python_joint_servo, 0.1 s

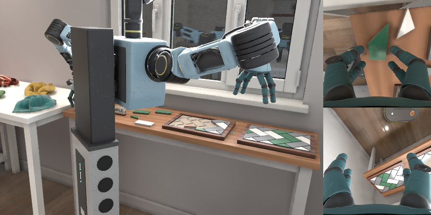R joints -10 106 29 126 114 -95 -48, 352 -311 275, 0 0 -100, 0 100 0, 112, tips 19 -66 131, 19 66 131, -19 66 131, -19 -66 131. L joints 65 141 -111 101 -75 52 -22, 27 632 44, 0 0 -100, 89 45 0, 49, tips 19 33 131, 19 -33 131, -19 -33 131, -19 33 131. Torso joints 687. Base. Camera -434 -961 506, 52 81 -28, 85 -53 3
right.servo_j([-0.177, 1.857, 0.501, 2.193, 1.985, -1.652, -0.834])
right.gripper.move(0.112)
right.move_thumb(0.019, -0.066, 0.131)
right.move_index(0.019, 0.066, 0.131)
right.move_middle(-0.019, 0.066, 0.131)
right.move_ring(-0.019, -0.066, 0.131)
left.servo_j([1.139, 2.456, -1.934, 1.760, -1.304, 0.902, -0.385])
left.gripper.move(0.049)
left.move_thumb(0.019, 0.033, 0.131)
left.move_index(0.019, -0.033, 0.131)
left.move_middle(-0.019, -0.033, 0.131)
left.move_ring(-0.019, 0.033, 0.131)
torso.move(0.687)
base.move(0.000, 0.000, 0.000)

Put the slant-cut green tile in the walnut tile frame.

left.servo_j([1.145, 2.444, -1.949, 1.752, -1.309, 0.891, -0.383])
left.gripper.move(0.053)
left.move_thumb(0.019, 0.035, 0.131)
left.move_index(0.019, -0.035, 0.131)
left.move_middle(-0.019, -0.035, 0.131)
left.move_ring(-0.019, 0.035, 0.131)
